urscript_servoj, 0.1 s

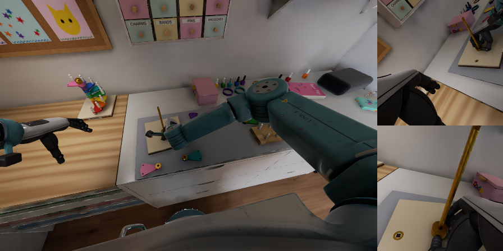R joints 83 12 -115 97 21 -70 144, 505 26 22, 21 41 -89, 93 -38 4, 12, tips 17 29 106, 17 66 107, 7 44 67. L joints 66 84 -64 130 71 -55 25, 415 304 171, 0 0 -100, -91 42 0, 96, tips 15 12 123, 21 -106 124, 4 -106 125. Torso joints 338. Base. Head -12 52. Camera 131 -16 537, 60 -13 -79, -21 -98 0
servoj([1.4423, 0.2082, -1.9990, 1.7011, 0.3721, -1.2164, 2.5064]) # right
rq_move(224) # right
set_thumb([0.017, 0.029, 0.106]) # right
set_index([0.017, 0.066, 0.107]) # right
set_middle([0.007, 0.044, 0.067]) # right
servoj([1.1570, 1.4716, -1.1105, 2.2725, 1.2393, -0.9668, 0.4386]) # left
rq_move(0) # left
set_thumb([0.015, 0.012, 0.123]) # left
set_index([0.021, -0.106, 0.124]) # left
set_middle([0.004, -0.106, 0.125]) # left
set_torso([0.338])
set_base([0.000, 0.000, 0.0000])
set_head([-0.2092, 0.9061])

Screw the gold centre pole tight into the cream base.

servoj([1.2589, 0.0539, -1.7903, 1.5321, 0.3874, -1.6342, 2.6376]) # right
rq_move(255) # right
set_thumb([0.018, 0.036, 0.103]) # right
set_index([0.019, 0.060, 0.105]) # right
set_middle([0.007, 0.044, 0.064]) # right
servoj([1.1574, 1.4721, -1.1101, 2.2720, 1.2407, -0.9660, 0.4372]) # left
set_base([0.000, 0.000, -0.0003])
set_head([-0.2079, 0.9053])
